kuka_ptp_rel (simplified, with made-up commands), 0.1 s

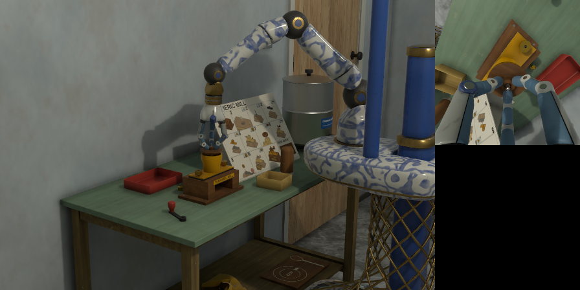R joints -33 38 19 89 -16 53 50, 430 374 176, 4 1 -100, 99 12 5, 19, tips 0 -18 145, 16 9 146, -15 9 146. Torso joints 528. Base. Camera -855 2074 750, 57 -78 -26, -80 -60 0

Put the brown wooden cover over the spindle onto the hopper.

PTP_REL {A1 0.00, A2 0.33, A3 -0.04, A4 -0.14, A5 0.01, A6 0.00, A7 -0.09}
GRIP(4.1)
